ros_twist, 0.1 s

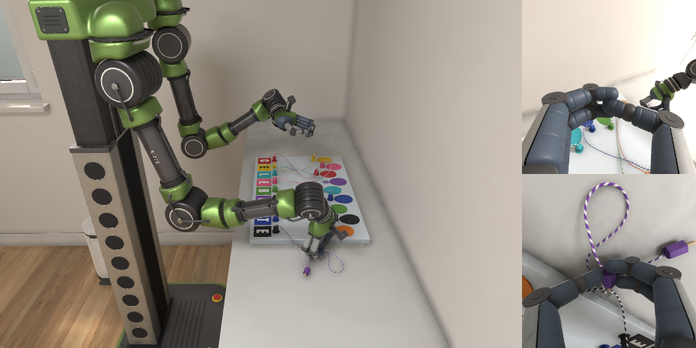R 550 -250 871, -4 2 -100, -68 -74 1, 6, tips 0 -15 129, 12 4 130, -12 13 130. L 550 54 1120, 75 -63 -22, -63 -77 7, 0, tips 0 1 122, 12 1 126, -12 2 126. Base. Camera 418 -1103 1629, -3 87 -50, 100 2 -3

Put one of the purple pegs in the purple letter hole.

right_twist: {linear: {x: -0.017, y: 0.029, z: 0.165}, angular: {x: -0.32, y: -0.30, z: 0.13}}
right_gripper: {position: 0.000}
right_thumb: {thumb_x: 0.000, thumb_y: 0.000, thumb_z: 0.000}
right_index: {index_x: 0.000, index_y: 0.000, index_z: 0.000}
right_middle: {middle_x: 0.000, middle_y: 0.000, middle_z: 0.000}
left_twist: {linear: {x: 0.000, y: 0.000, z: 0.000}, angular: {x: 0.00, y: 0.00, z: 0.00}}
left_gripper: {position: 0.000}
left_thumb: {thumb_x: 0.000, thumb_y: 0.031, thumb_z: 0.032}
left_index: {index_x: 0.000, index_y: -0.030, index_z: 0.022}
left_middle: {middle_x: 0.000, middle_y: -0.030, middle_z: 0.022}
cmd_vel: {linear: {x: 0.000, y: 0.000}, angular: {z: 0.00}}
